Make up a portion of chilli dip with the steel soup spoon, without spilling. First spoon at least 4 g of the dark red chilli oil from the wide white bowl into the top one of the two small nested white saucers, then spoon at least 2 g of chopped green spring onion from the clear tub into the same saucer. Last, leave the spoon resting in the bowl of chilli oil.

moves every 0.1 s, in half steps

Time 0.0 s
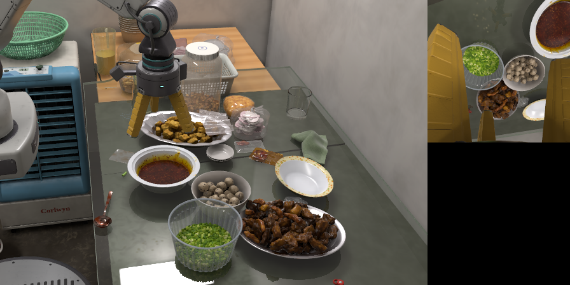C533 R477651492500600500477500597101e417568509

R500500500500500500460
R504504509500502500460
R511512524500508498460
R522524544500514498500
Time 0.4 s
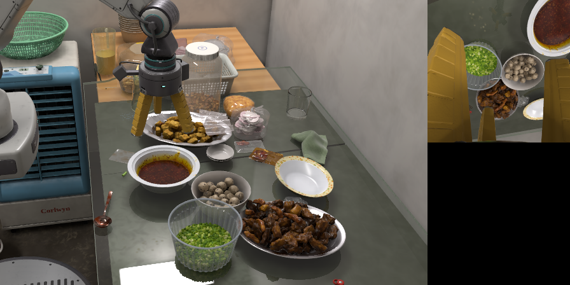C533 R479653496501600500481500598091e418568510

R530534563499518496460
R537540576501524494460
R538546582501526494460
R541548585501528496460
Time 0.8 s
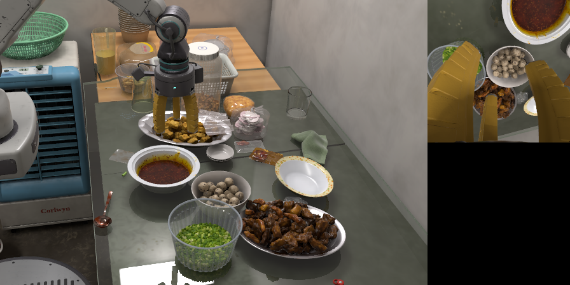C533 R487662513504600500499500600058e424572516

R541548585503528495460
R541550585503528493460
R539552586503528493460
R539554584505528495464
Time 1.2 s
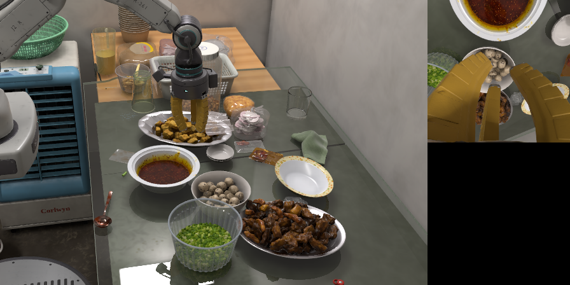C533 R496674532508600501521498598023e432580525

R538556582505528495500
R538558580505528495500
R537560578505528495500
R537564576505526495500
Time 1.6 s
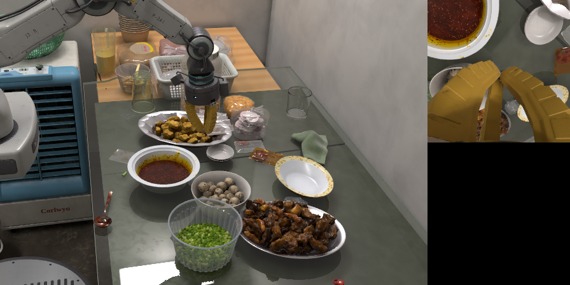C533 R504687549511599502541494591001e440592535

R534568572505524497500
R531570567505522497500
R528572562505518497500
R524570552503516497500
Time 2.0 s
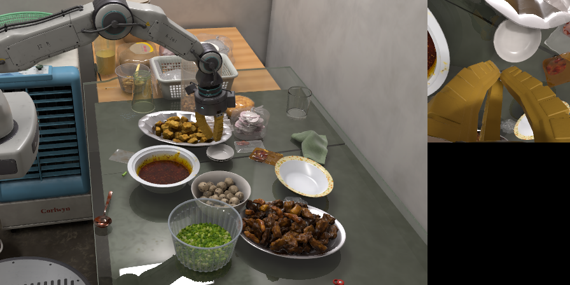C533 R511703564512599504554490583001e446609544

R522568544504514499500
R518558535502510500500
R511546522502506498500
R504528511502502498500
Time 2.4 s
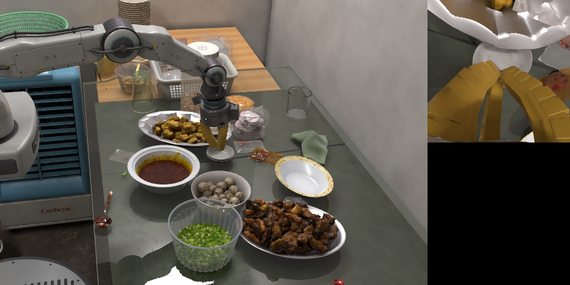C533 R514714570513599504560489579001e449626548

hold
hold
hold
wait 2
R502498498
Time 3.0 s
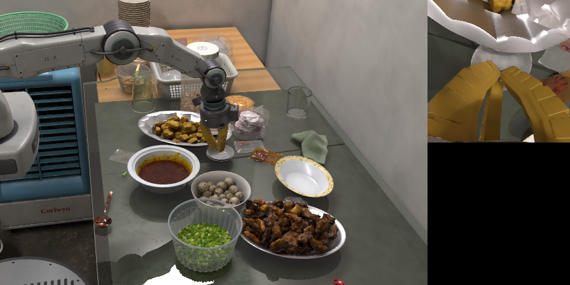C533 R514715571513599504560489579001e449627549

hold
R499498496
hold
hold
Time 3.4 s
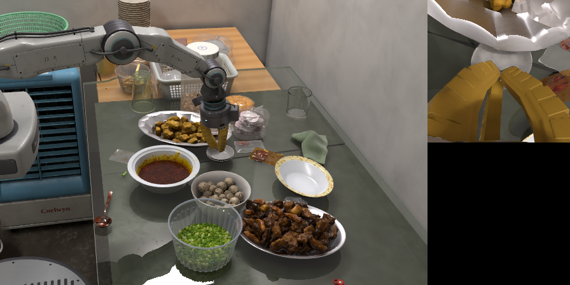C533 R514715571513599504560489579001e449627548

R509508502
R515518505
R511524506
R507520503502500498500
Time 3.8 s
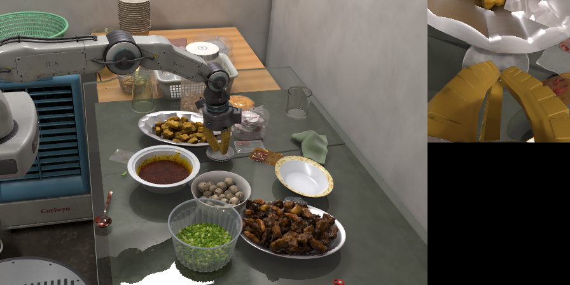C533 R517718572513599504560489579001e450635549

R502516500
R500512498
R500506498500500500500
hold
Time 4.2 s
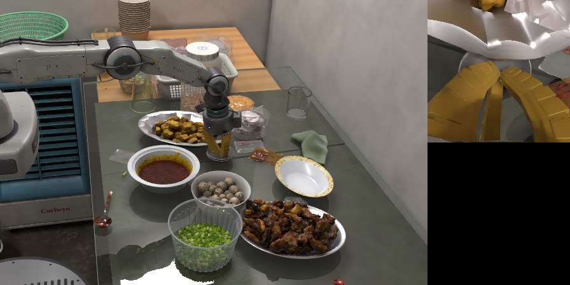C533 R517721572514599505560488579001e450637549

hold
R500502500
R500504500
R500504498
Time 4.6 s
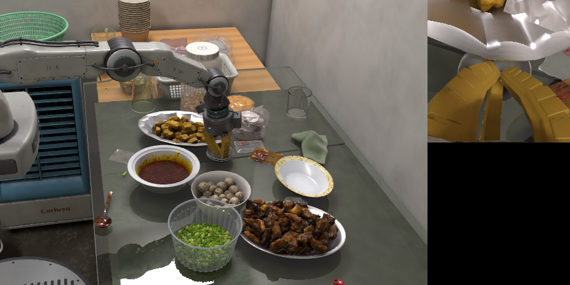C533 R517722572514599505560488579001e450638549

hold
hold
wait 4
R498500498
hold
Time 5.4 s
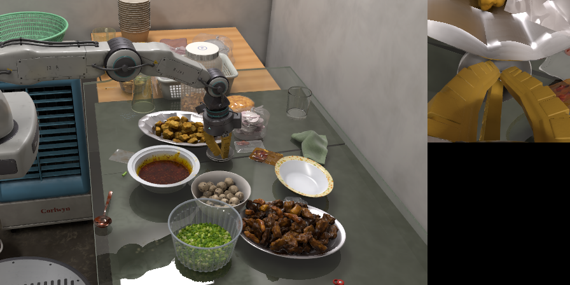C533 R517722572514599505560488579001e450638549

hold
hold
R500504500
R500506500
hold
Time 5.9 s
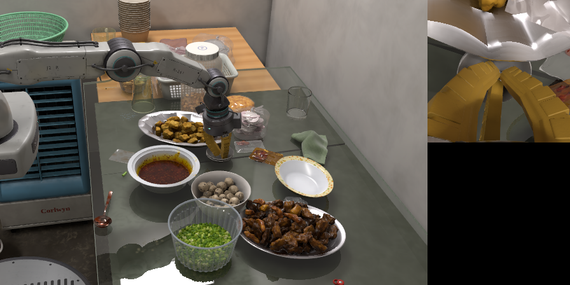C533 R517722572514599505560488579000e450639549

R500506498
hold
hold
R497506497
R492506493
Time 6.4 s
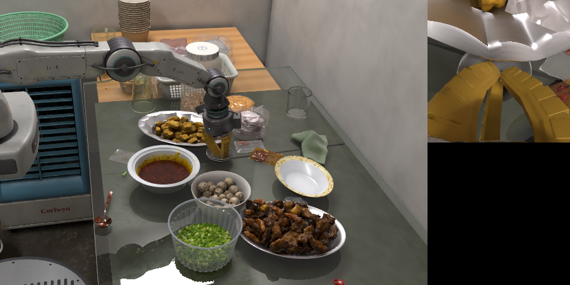C533 R517722572514599505560488579000e450638549

R487506488
R482506483
R480506482
R480506482
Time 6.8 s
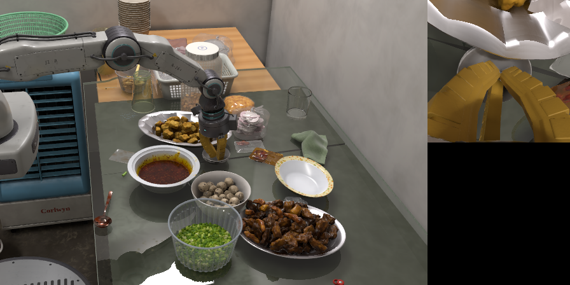C533 R514722569514599505560488579000e450631548

R477506480
R477506480
R480506482
R484506485
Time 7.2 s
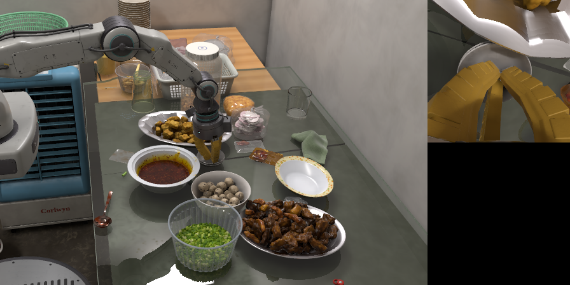C533 R510722566514599504560488579000e449624547

R487506488
R492504491
R495498495
R497488497
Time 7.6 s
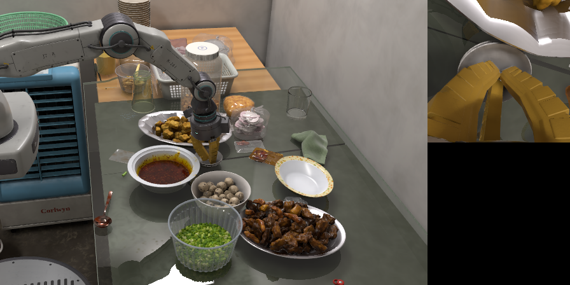C533 R508722565514599504560488579001e449622546

R500472498
R502458498
R500458498
R500464498
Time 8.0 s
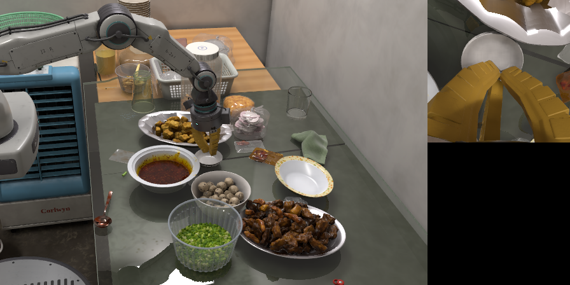C533 R508714565514599504560488579001e448616546

R500478498
hold
hold
R492482493500502500525
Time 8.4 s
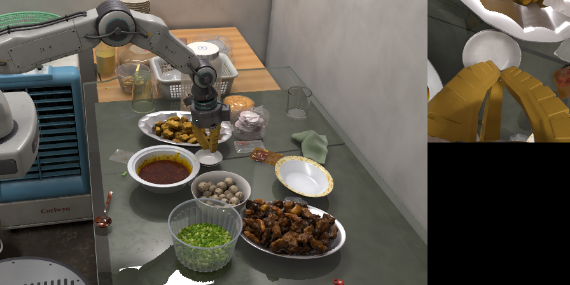C533 R508712565514599504560488579001e447614546

R481462486500504502500
R465448471500510502500
R448448458501514504500
R433458447501518504500
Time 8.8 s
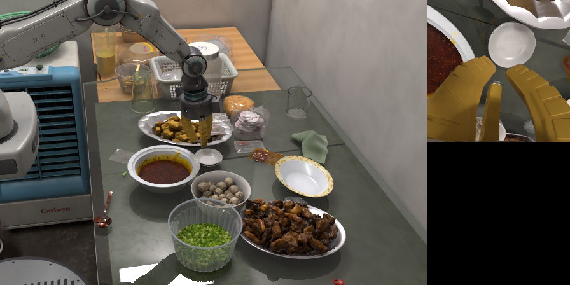C533 R499701558513599503566489574021e443600542

R421472437501522506500
R416482432500526508500
R414486433500526508500
R414492435499528506500
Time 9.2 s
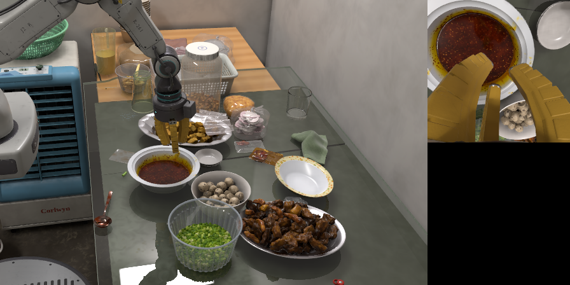C533 R481697544509600502580492560026e436586535

R416496432499528506500
R416502432500530508500
R416506432499532506500
R414508435501532506500
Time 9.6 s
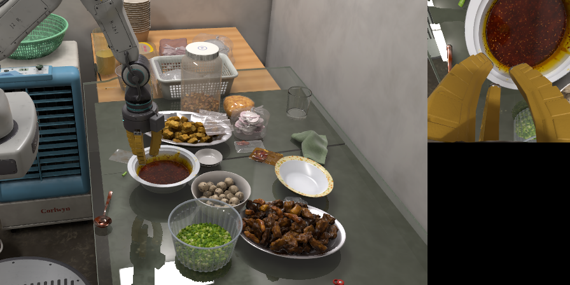C533 R462698529505600500592495539026e430578527

R416512434499534506500
R421524437501534506500
R429538444501532506500
R446554457501526506500
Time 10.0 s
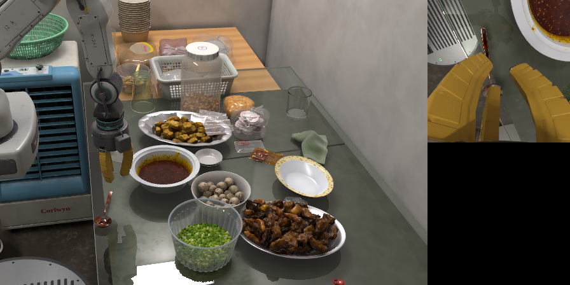C533 R445704516502600500599499515026e430577518

R463562469501520504500
R478556482500512502500
R488542490500506500500
R495522497500502500500
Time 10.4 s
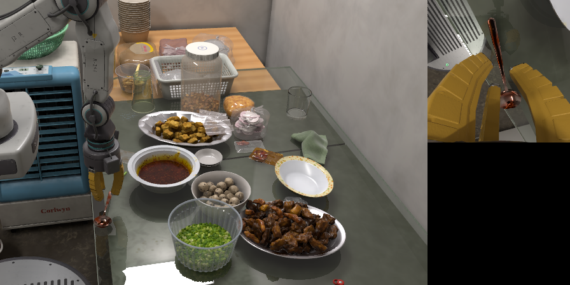C533 R441715513500600500600500507026e438587513

hold
R502500500
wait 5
R502500502
hold
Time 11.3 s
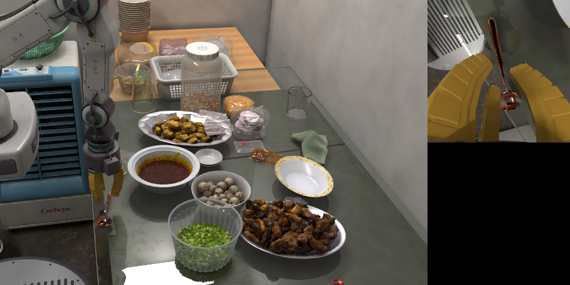C533 R441715513500600500600500507026e438588513

R500500500
hold
R500510500
R502526500500502500500
